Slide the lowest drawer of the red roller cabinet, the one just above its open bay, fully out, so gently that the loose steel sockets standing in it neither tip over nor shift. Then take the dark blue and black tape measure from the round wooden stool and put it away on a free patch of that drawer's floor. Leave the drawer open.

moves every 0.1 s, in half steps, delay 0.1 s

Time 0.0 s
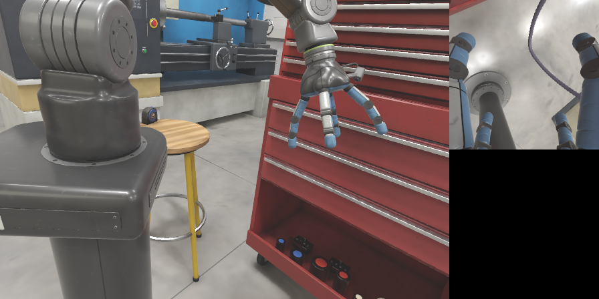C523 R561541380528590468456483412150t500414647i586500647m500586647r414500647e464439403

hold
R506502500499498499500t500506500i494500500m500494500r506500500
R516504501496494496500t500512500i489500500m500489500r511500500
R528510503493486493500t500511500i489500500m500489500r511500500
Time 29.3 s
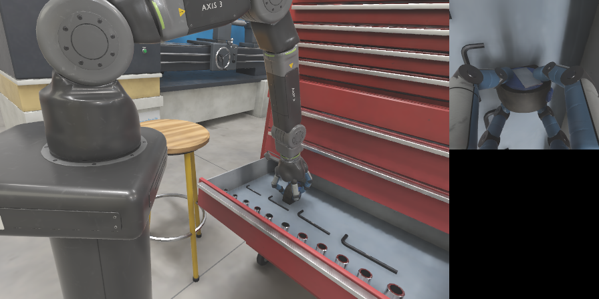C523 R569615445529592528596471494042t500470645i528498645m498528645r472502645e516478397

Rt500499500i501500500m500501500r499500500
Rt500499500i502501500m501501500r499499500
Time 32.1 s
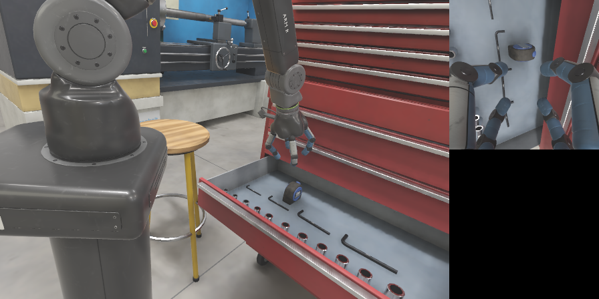C523 R557576434529592527596471494063t500461647i539500647m500539647r460500647e498444383

hold
hold
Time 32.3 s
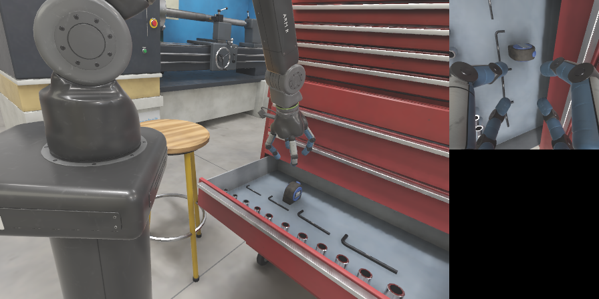C523 R557576434529592527596471494063t500461647i539500647m500539647r460500647e498444383

hold
hold
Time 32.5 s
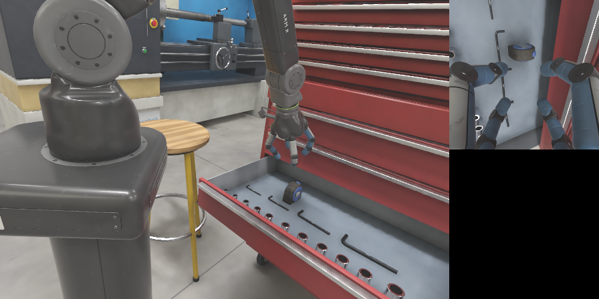C523 R557576434529592527596471494063t500461647i539500647m500539647r460500647e498444383

done
